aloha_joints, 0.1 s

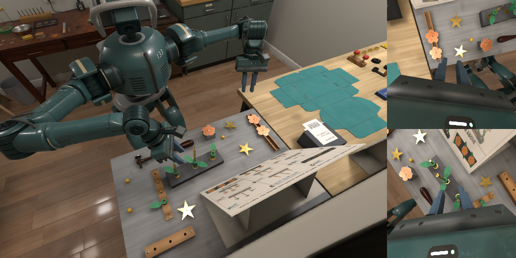R joints 110 47 -97 109 -79 66 9, 477 -108 154, 27 36 -89, 81 -59 1, 34. L joints 98 71 -70 116 -78 92 9, 420 273 192, 27 -23 -93, -63 -77 0, 22. Torso joints 288. Base. Camera 749 -252 694, -49 36 -79, 62 78 -2
[1.705, 1.232, -1.228, 2.030, -1.368, 1.609, 0.159, 0.20, 1.924, 0.812, -1.691, 1.909, -1.377, 1.158, 0.165, 0.31, 0.288, 0.000, 0.000, 0.000]

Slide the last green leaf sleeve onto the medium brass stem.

[1.708, 1.229, -1.227, 2.027, -1.367, 1.612, 0.160, 0.20, 1.910, 0.922, -1.701, 1.839, -1.298, 1.191, -0.096, 0.31, 0.287, 0.000, 0.000, 0.000]
